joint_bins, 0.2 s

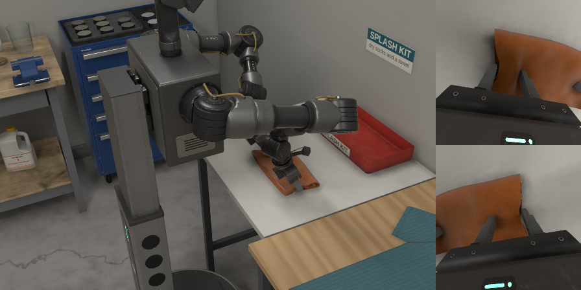R joints 81 10 -125 120 -65 -51 21, 421 -105 862, 43 9 -90, -1 -99 -11, 56. L joints 81 12 -125 121 -62 -51 16, 423 111 861, 42 -10 -90, -1 -99 11, 48. Torso joints 822. Base. Camera -326 -1337 1990, 29 78 -56, 92 -38 -5

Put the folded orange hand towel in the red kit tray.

127 124 129 126 126 129 131 111 128 122 129 126 124 130 134 98 128 128 128 128
